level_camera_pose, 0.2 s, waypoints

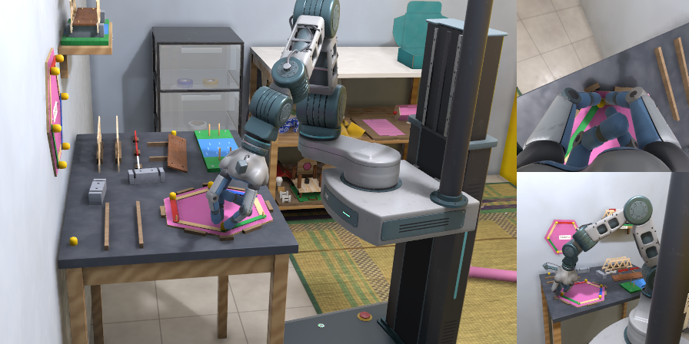R -46 626 1268, -34 92 -19, -56 -4 83, 18, tips 0 -18 157, 20 0 158, 0 19 158, 24 0 98. Camera 1442, 2 38 93, 100 -4 0
R488657567466592481444496583018t500500500i500500500m500500500r500500500

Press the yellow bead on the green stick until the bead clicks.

R489656567466592481444496583019t500501500i499500500m500501500
